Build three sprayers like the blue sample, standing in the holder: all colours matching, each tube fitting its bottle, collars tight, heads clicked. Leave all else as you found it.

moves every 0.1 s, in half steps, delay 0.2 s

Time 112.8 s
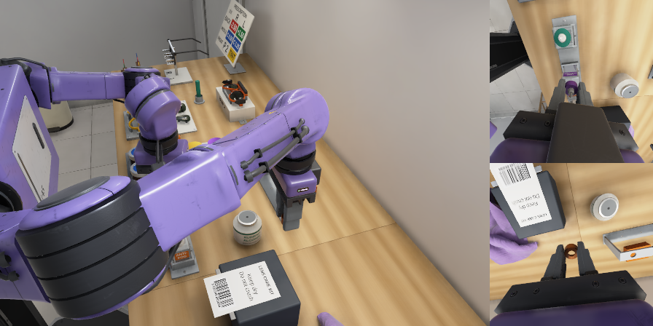C537 R519620363500600500474500596025e472552295 L461627387500600500600500500039e435599462

L500498500500500500500
hold
L500488500e501498498
L498474499
L499454502500496500500
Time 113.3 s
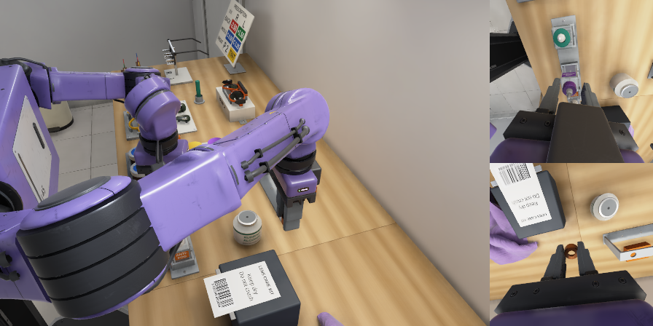C537 R519620363500600500474500596025e472552295 L461627387500600500600500499043e435599462

L498440506500488500500
L496442518500466500500
L492456531500444500500
L488472542500420500500e478444548
L488484551499404502500e469448555
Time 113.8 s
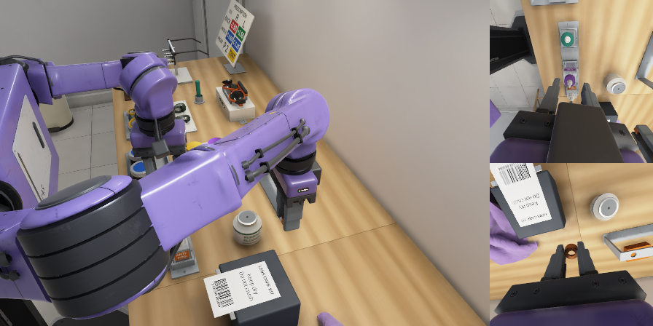C537 R519620363500600500474500596025e472552295 L460616389500600500598500518043e435587465

L487490554499396502500e465454556
L487490554500396500500
L487490554500396500500
L487492554500394500500e452450550
L487492554499394502500e449452547
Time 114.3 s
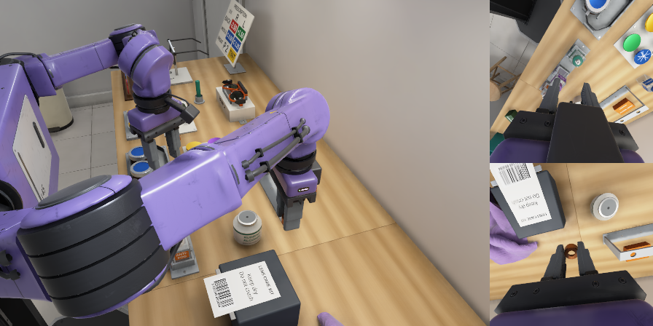C537 R519620363500600500474500596025e472552295 L457612403501600500548500588043e426575478

L487490554499394502500e448456542
L487490554500394500500e445456539
L487490554500394500500e445460535
L487492554501396503500e443460532
L487490554501396503500e445464528
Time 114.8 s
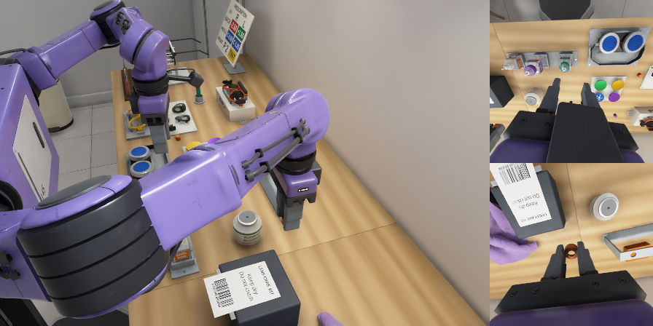C537 R519620363500600500474500596025e472552295 L454611414501600499474501596043e414565488

L487492553501398503500e445468526
L488492549500406500500e446474523
L490494539500426500500e457480516
L493494527500448500500
L498496514500472500500
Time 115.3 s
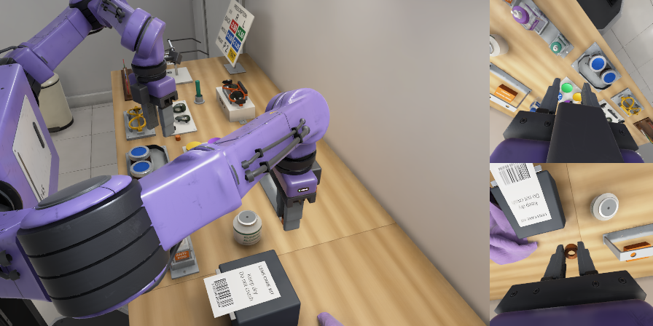C537 R519620363500600500474500596025e472552295 L451609426500600499414501551043e401558494

hold
hold
hold
R485500501500494500500 L506502508502496501500
R465502503500488500500 L517504520502488501492
R436502504500482500500 L537512541500474500500
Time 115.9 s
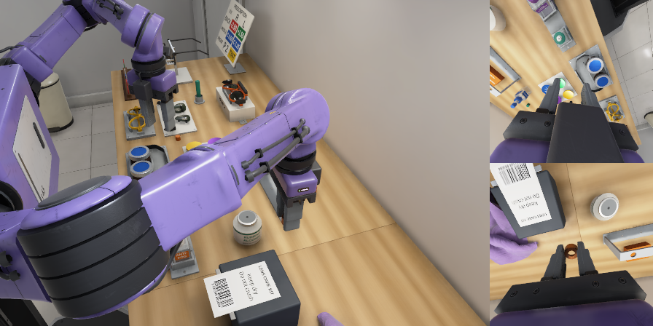C537 R519620363500600500474500596025e472552295 L451608428501600499408501540043e399557494

R410504505500480500500 L556520560500462500500
R393504507500476500500 L571532578500452500500e503524509
R384506509499472502500 L579540587500448500500e510530508
R380506507499470502500 L582544592500444500500
R378506507499468502500 L584544592500444500500
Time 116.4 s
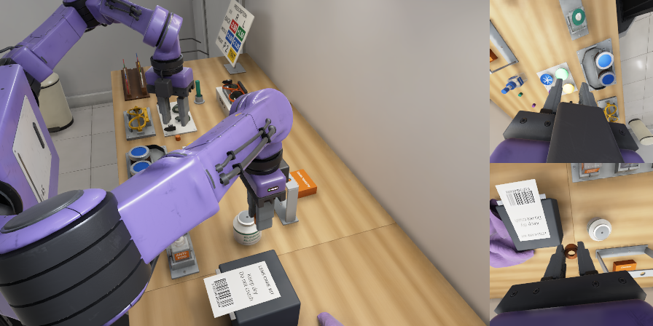C537 R499621365501600500457500590025e468551288 L464614442500600500401500511035e400561496

R380506507499464502500 L584544592503444499500
R384508507499462502500 L584544590503444499500e530524491
R404514505499462502500 L584544590503444499500
R427520504499460502500 L584546590501444498500
R459522503499458502500 L584548592501444498500
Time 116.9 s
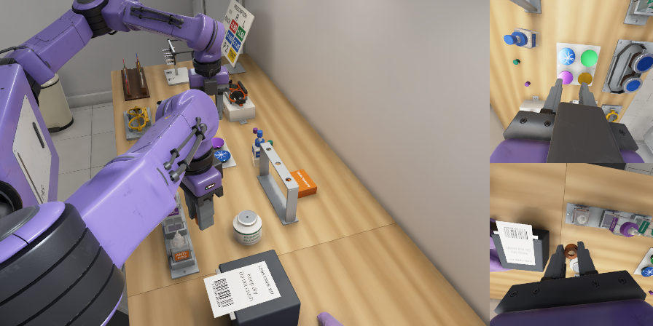C537 R475622366501600500436501577025e465550284 L481623461499600500404499471035e406566494

R481520500499460502500 L582548590501444498500
R496512501502474501500 L580550585501446498500e559534462
R500504500502488501500 L573552578503452499500e560544457
R500500500 L558554561503462499500
L541550543501474498500
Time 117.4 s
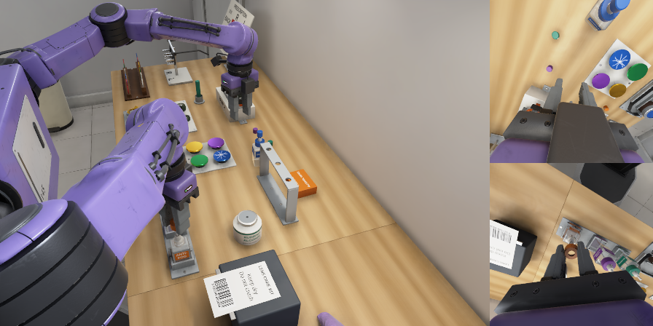C537 R467626366500600500417500556025e466551285 L500634481499600499426499433035e418573487

L522540522501486498500
L510528508
hold
L501506498
hold
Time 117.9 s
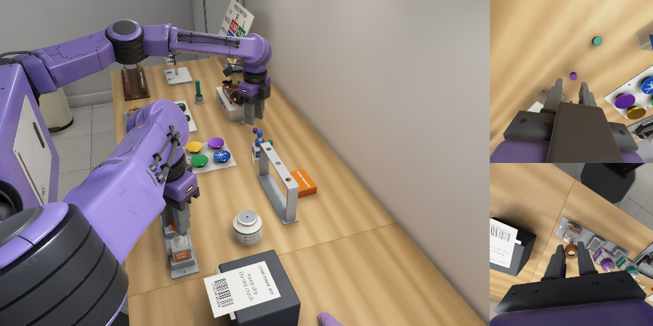C537 R467626366500600500417500556025e466551285 L507643489499600500437499422035e424579482

hold
hold
R499506497
R499514497
R497524497
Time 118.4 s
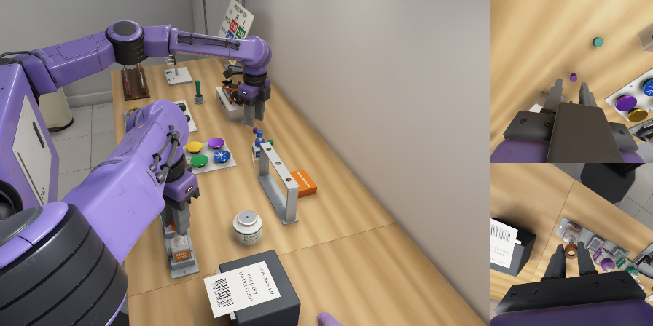C537 R467626366500600500417500556025e466551285 L507644489500600500437500422035e424579482

R497530497
R497530497
R499528497
R500524500
R500520500
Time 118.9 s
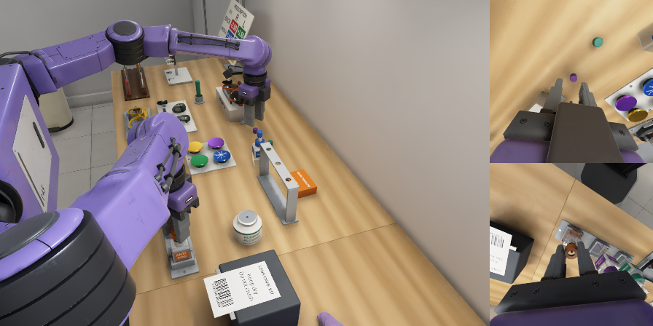C537 R467633366500600500417500556025e467553285 L507644489500600500437500422035e424579482

R500516500
R500512500500504500500
R500506500500528500500
R500504500500560500500
R499504502500596500500
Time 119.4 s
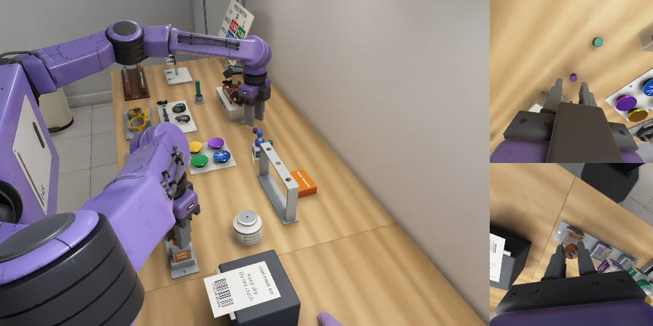C537 R467636366500600500420500560025e468554286 L507644489500600500437500422035e424578482

R499504502500622500500
R499504502500634500500
R499504502500638500500
R499504502500640500500
R499504502500640500500
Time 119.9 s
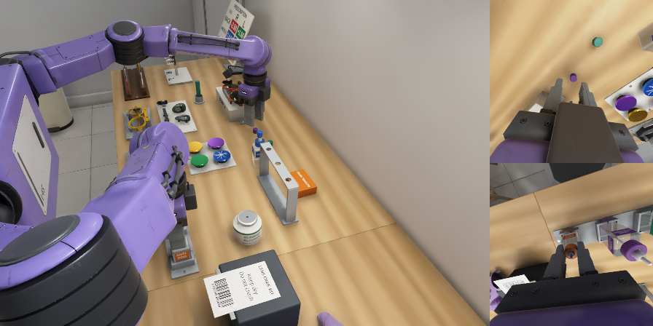C537 R467636366500600500509500600025e469555286 L507644489500600500437500422035e424579482

R501504503500640500500
R501504503500640500500
R502504501500640500500
R502504501500640500500
R502504501500640500500
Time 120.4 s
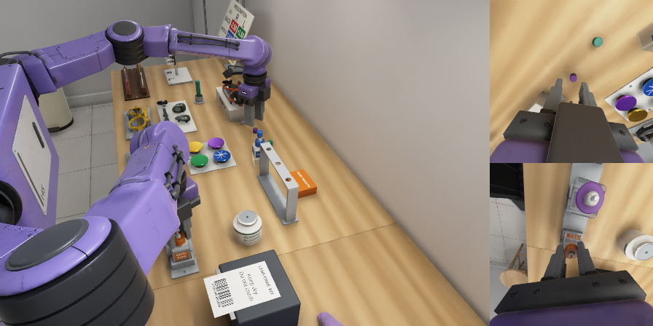C537 R467636367500600500588500547025e470557287 L507644489500600500437500422035e424579482

R502504501500640500500
R503504499500640500500
R503504499500640500500
R503504499500640500500
R503504499500640500500
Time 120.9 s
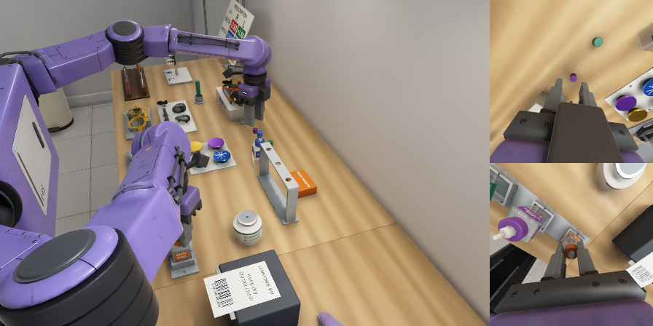C537 R467636367500600500581500442025e470559286 L507644489500600500437500422035e424579482

R503504499500640500500
R501504498500640500500
R501504498500640500500
R501504498500640500500
R501504498500640500500
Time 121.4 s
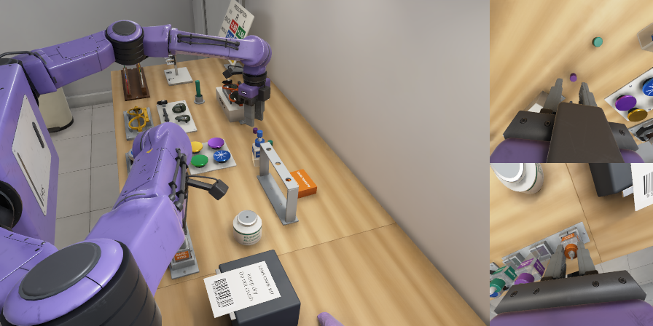C537 R467636366500600500485500401025e471561285 L507644489500600500437500422035e424579482

R501504498500640500500
R499504497500640500500
R499504497500632500500
R500504500500600500500
R500504500500564500500
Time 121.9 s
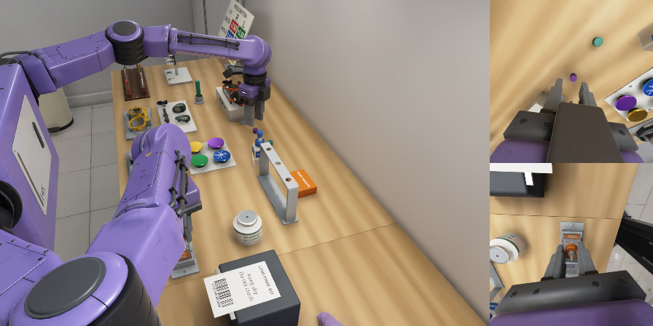C537 R467636366500600500405500468025e471564283 L507644489500600500437500422035e424579482

R500504500500540500500
R500504500500532500500
R500504500500530500500
R500504500500530500500
R500504500500530500500e504520499
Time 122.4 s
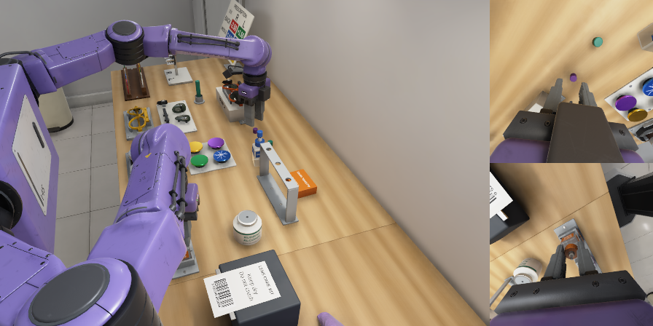C537 R467636366500600500400500508025e472565283 L507644489500600500437500422035e424579482

R500504500500528500500e510554495
R499504502500528500500e516600490
R500504500500532500500e516632495
R500504500500538500500e508646502 Le502502501
R500504500500542500500e499636510
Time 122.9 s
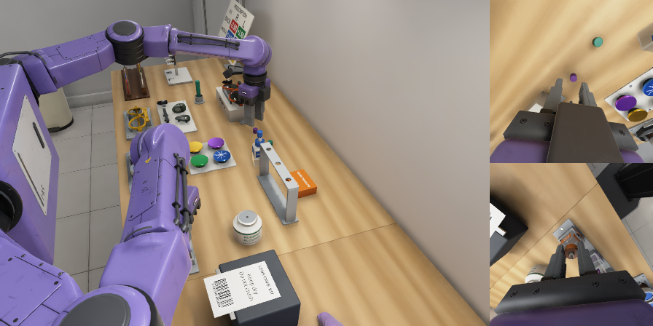C537 R467636366500600500405500531025e474580282 L507644489500600500437500422035e424579482

R500504500500542500500e492620518
R500504500500536500500e491586516
hold
hold
hold
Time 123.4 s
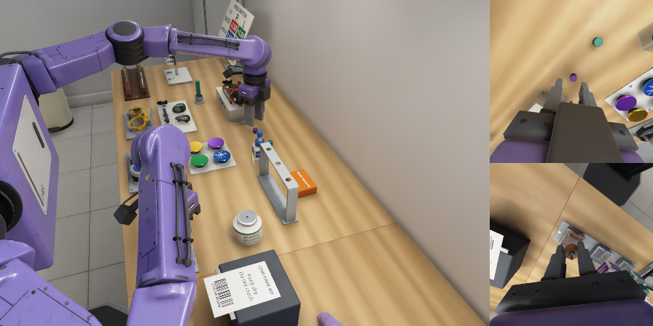C537 R467637366500600500416500554025e473603285 L507644489500600500437500422035e424579482

hold
R502502501500500500515 L503506499
R501500503500496500500 L502512494
R501498503500472500500 L502522492
R501496503500440500500 L502530492
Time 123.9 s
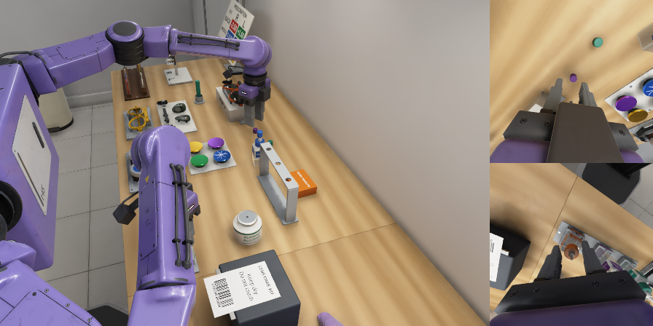C537 R467637366500600500415500553040e473603285 L507645488500600500437500422035e424579482

R500498500500404500500 L502532494
R500500500500380500500 L501528498
R500500500500366500500e502474492 L500520500
R500500500500362500500 L500510500
R500500500500362500500 L500504500501500498500
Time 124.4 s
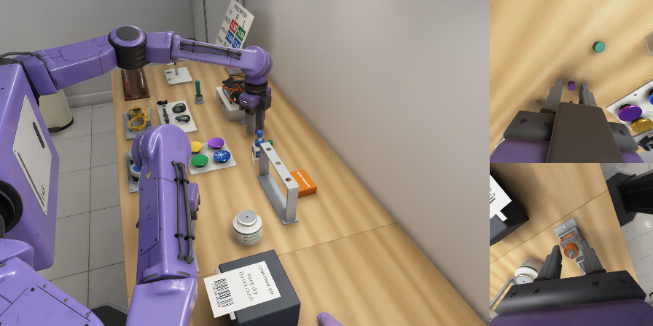C537 R467636366500600500404500471040e474598284 L507651487500600500437500422035e425582481

R500500500500362500500 L500502500501500498465
R500500500500362500500 L500500500
R500500500500362500500
R500500500500362500500e501480498
R500498500500362500500 L498498499
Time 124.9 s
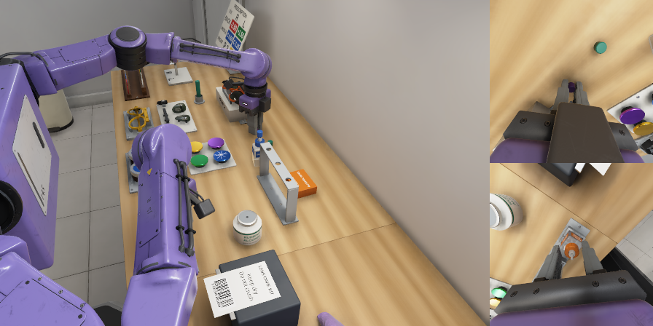C537 R467637366500600500472500404040e474591283 L507652487500600500437500422014e425582481

R498498499500362500500 L498494499
R500498500500362500500 L498486499
R498500499500362500500 L495466490
R501500498500362500500e498482499 L490448478
R501500498500362500500 L481432456
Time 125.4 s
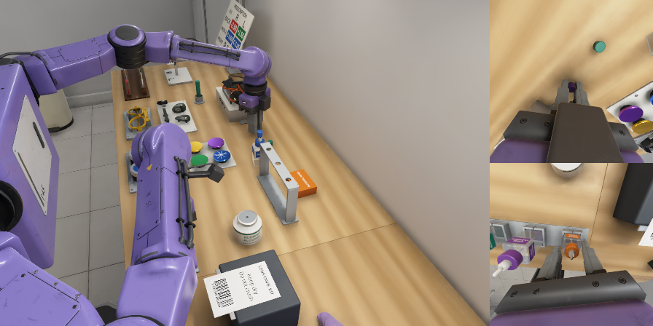C537 R467636366500600500580500440040e474585283 L507648486501600500437501422014e424580482

R500500500500362500500 L470424436e472452520
R500500500500362500500 L461422418e470450520
R498500499500362500500 L457426412e472450514
R498500499500362500500 L455434405e477450507
R500500500500362500500 L453444399e481454500
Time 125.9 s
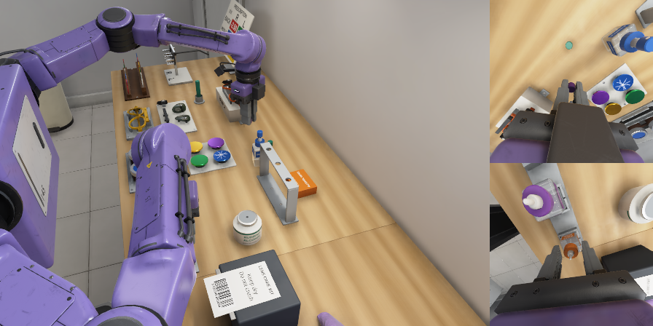C537 R467637366500600500590500544040e474581283 L500631470501600501437501422014e417569486

R500498500500362500500 L450452394e484458497
R500498500500362500500 L449458391e490460491
R500500500499362502500 L447460390e494460485
R500500500500362500500 L448460388e498460480
R500500500500362500500 L448460388e502460475
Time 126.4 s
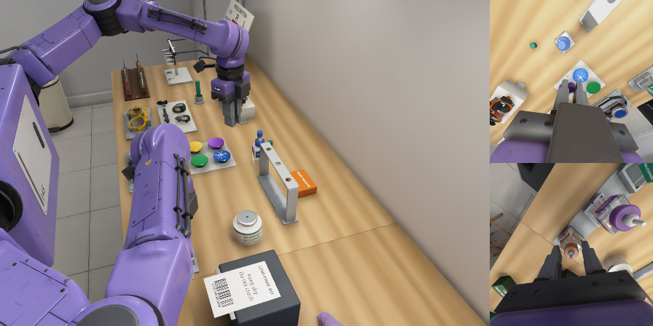C537 R467636366500600500512500599040e474577283 L489621449501600501437501422014e414559485

R500500500500366500500 L450462389
R500500500498382499500 L450464394
R500500500500404500460 L454466401
R500500500500442500500 L462472423
R500498500500478500500 L476480446e507484479
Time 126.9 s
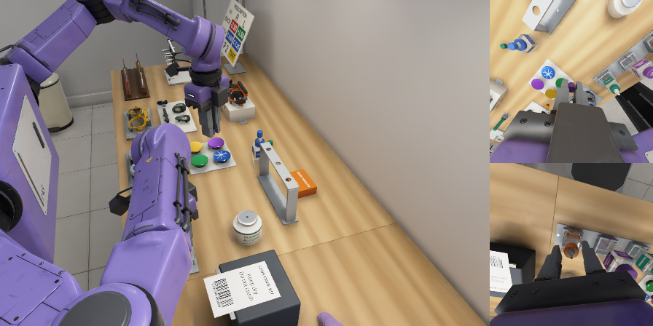C537 R467637366500600500420500560025e473573283 L477612422501600501437501422014e414549478

R500500500500524500500 L486490470
R500500500500560500500e501510498
R500500500500596500500
R500500500500620500500
R500500500500634500500e503520503
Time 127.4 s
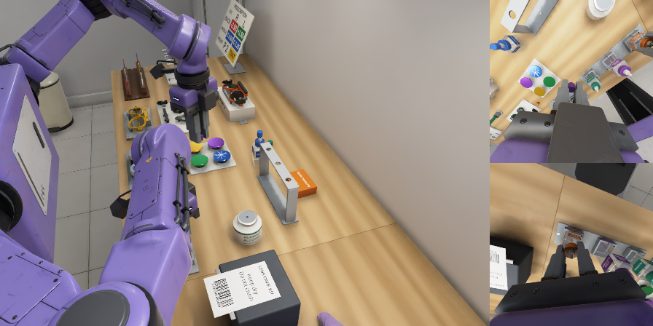C537 R467637366500600500439500579024e473573283 L475610417500600500437500422014e415547476

R500500500500638500500
R500500500500638500500
R500502500500638500500
R500502500500638500500e502522501
R500502500500638500500
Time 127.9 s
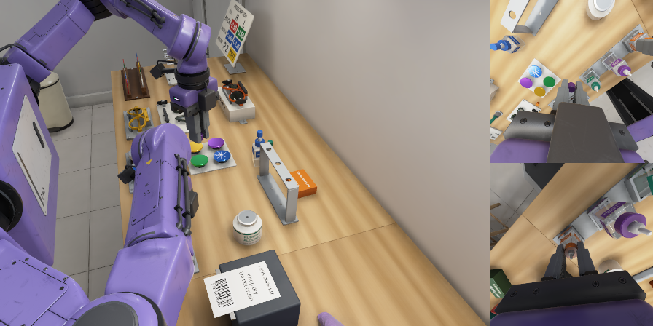C537 R467637366500600500542500591024e474577283 L475610417500600500437500422014e415547476

R500500500501638498500
R500500500501638498500e501524503
R499500502501638498500
R502500501500638500500
R502500501500638500500
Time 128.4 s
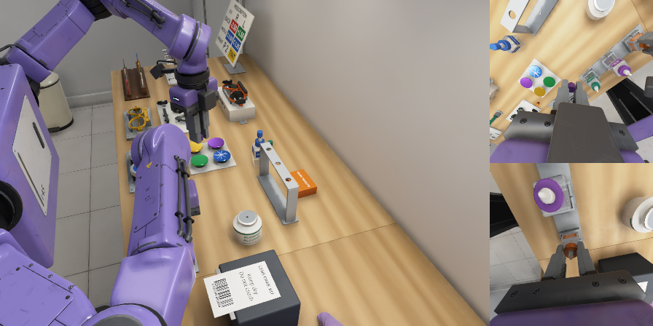C537 R467637366500600500600500504024e474583283 L475610417500600500437501422014e415547476

R502500501501640498500
R499502502501640498500e500526500
R499502502501638498500
R500500500500638500500
R502500501500638500500
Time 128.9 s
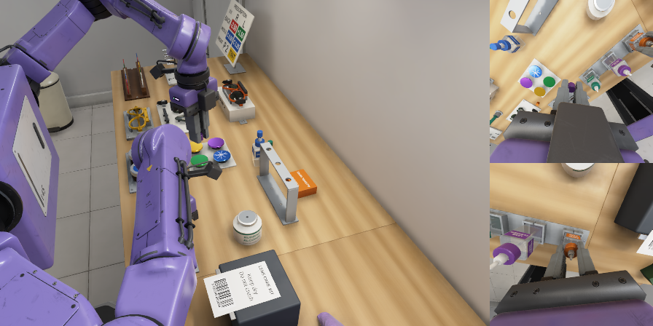C537 R467637366500600500548500412024e474588283 L474610417500600500437501422014e415547476

R502500501500638500500e499530504
R500502500501638498500
R500502500501638498500 L500500500
R500502500500638500500
R500500500500638500500
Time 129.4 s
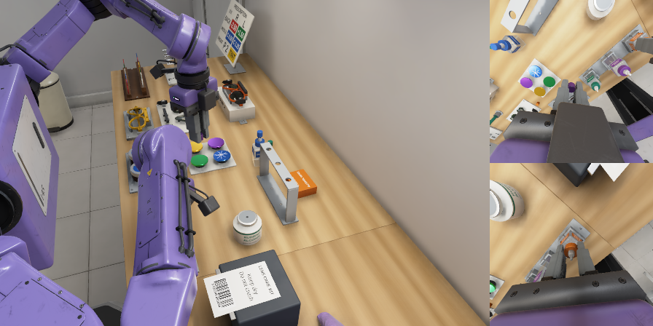C537 R467637366500600500444500417024e474594283 L475610417500600500437501422014e415547476

R500500500500638500500
R500500500500638500500e496538507
R500502500500636500500
R500502500500620500500
R500500500500596500500
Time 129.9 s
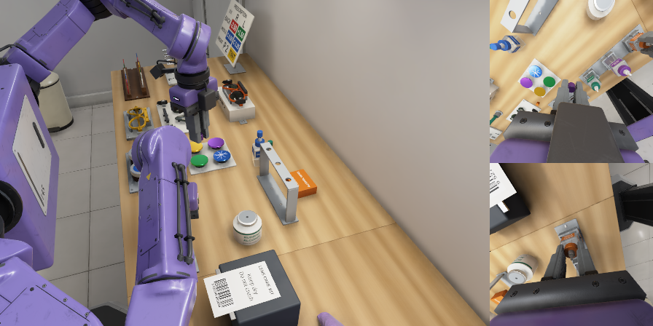C537 R467637366500600500403500523024e473601284 L475610417500600500437500422014e415547476

R500500500500558500500
hold
hold
hold
R500500500500500500516
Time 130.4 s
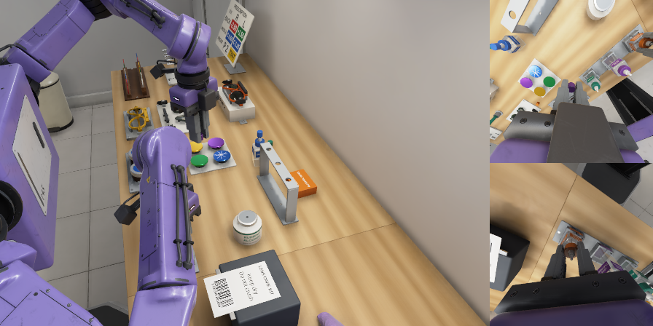C537 R467637366500600500416500554024e473604285 L475610417500600500437500422014e415547476

hold
hold
hold
R500498500500494500500
R500498500500472500500
R500500500500442500500
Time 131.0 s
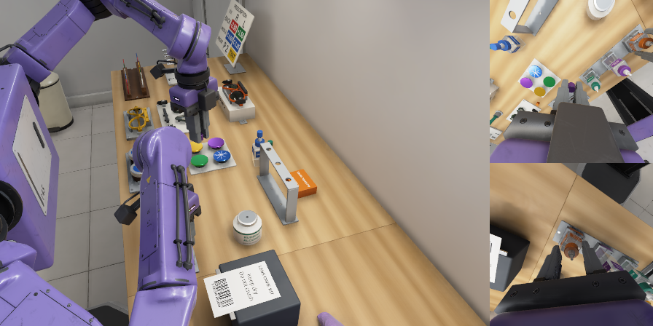C537 R467637366500600500415500553040e473604285 L475610417500600500437500422014e415547476

R500500500500408500500
R500500500500386500500
R500500500500390500500
R500500500500408500460
R500500500500444500500
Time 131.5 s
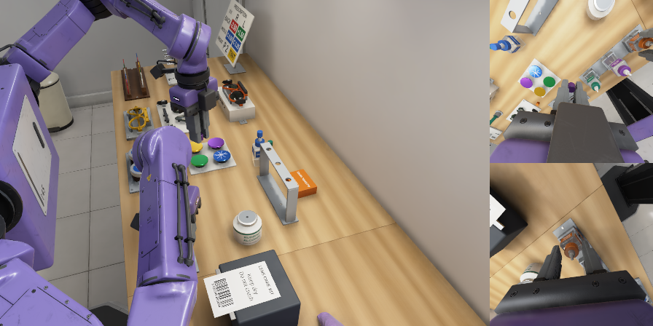C537 R467637366500600500401500488040e474599284 L475610417500600500437501422014e415547476

hold
hold
R500500500500504500500
R500500500500528500500
R500500500501558498500
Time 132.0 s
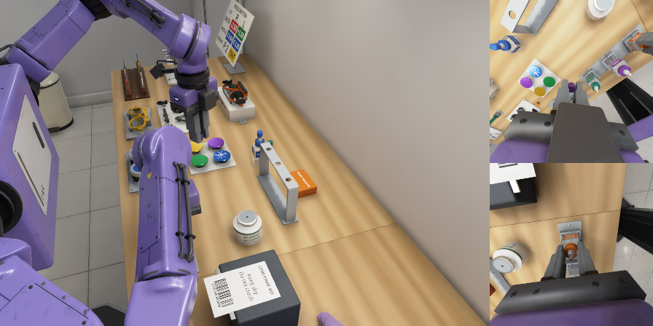C537 R467637366500600500407500464025e474597284 L475610417500600500437501422014e415547476

R500500500500594500500e497526503
R500500500500614500500
R502500501500612500500
R502500501500594500500
R500500500500558500500
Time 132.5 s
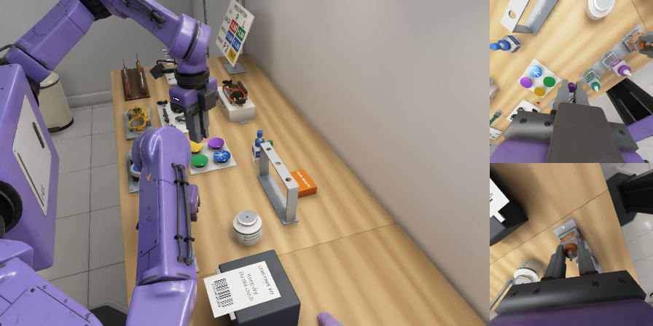C537 R467637366500600500405500531025e473602285 L475610417500600500437501422014e415547476

hold
hold
hold
R500500500500504500518
hold
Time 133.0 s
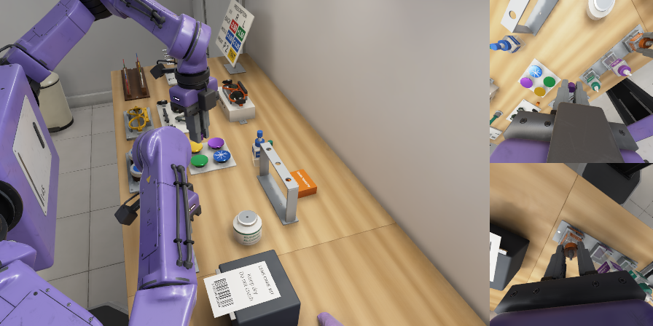C537 R467637366500600500415500553024e473603285 L475610417500600500437500422014e415547476

hold
hold
R500498500 L499500497
R500488500 L492500485
R501474498500498500500 L485502468
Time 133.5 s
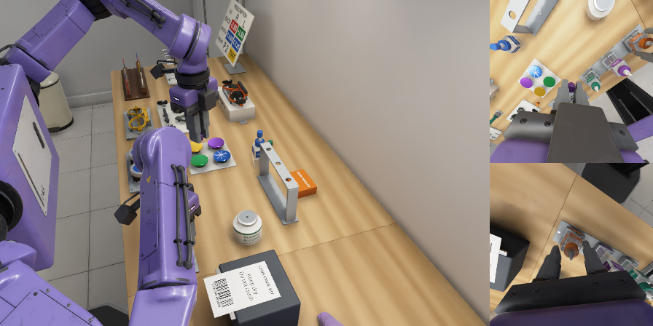C537 R467637366500600500416500554042e473604285 L475610417500600500437500422014e415547476

R504452493500492500500 L472504438
R511436485500482500540 L459506411
R524428464500460500540 L450508394499500502500e522480446
R539432443500436500537 L447510390e525484443
R551436426500416500500 L455516405e523490449
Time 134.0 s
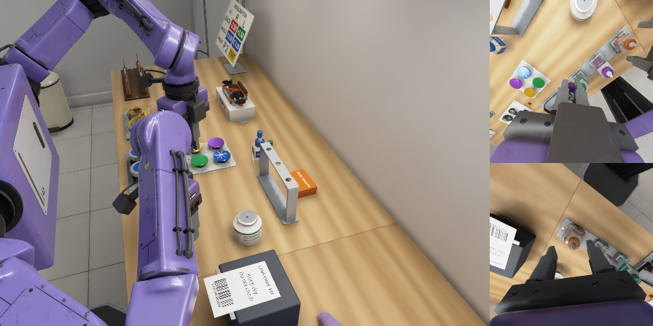C537 R469626363500600500410500544083e474597283 L468611402500600501437501422014e418543468

R558440418498408499500 L465520426e519494456
R559442416498406499500 L479522455e513502473
R554446423498410499500 L490520480
R543456440500428500500
R530470459500448500500 L499506502
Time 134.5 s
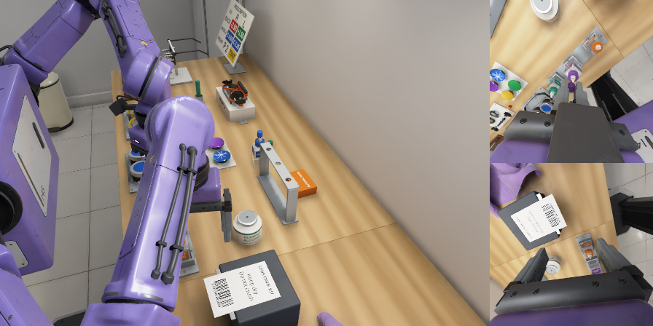C537 R483611344500600500405500470094e463584268 L461616386500600500437500422014e422542459

R518486478498472499500
R508494490
hold
hold
R499500502500500500500
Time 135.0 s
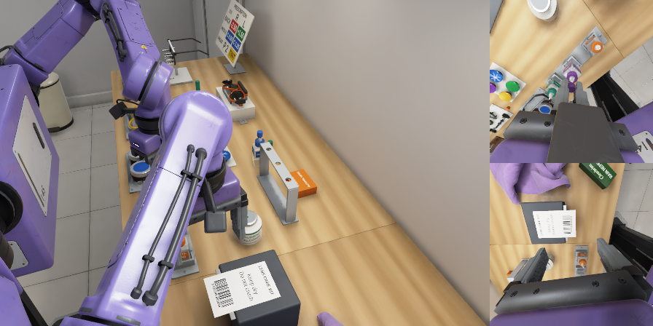C537 R486608340500600500411500454094e460582265 L461616387500600500437500422014e422542459

hold
hold
R500500500
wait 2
L498504499
L496508499
L496514499
L496516499
L498516499
L500512500
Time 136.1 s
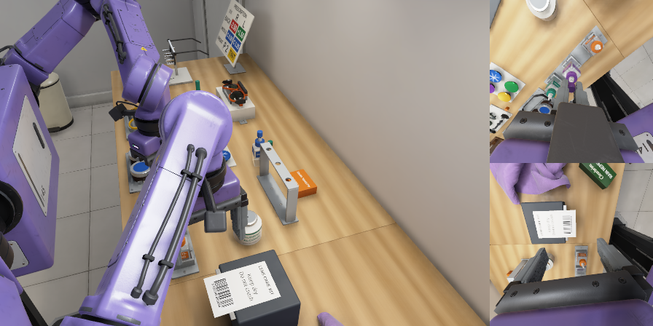C537 R486608340500600500411500454094e460582265 L460618386500600500437500422014e422543459

L499508502
L499506502500500500511
L499502502
L500494500
L500472500
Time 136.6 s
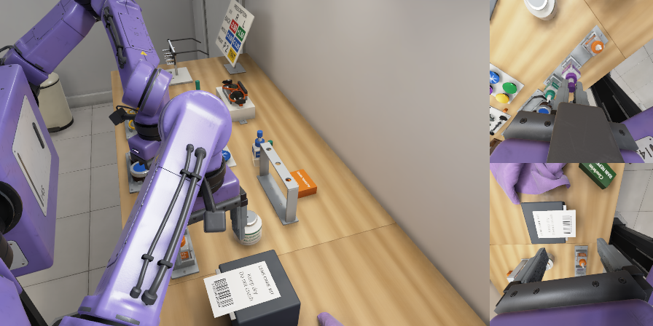C537 R486608340500600500411500454094e460582265 L460620386500600500437500422025e423543459

L500458500
L500466500
L501484498500500500475
L503502499e506506502
L501510498
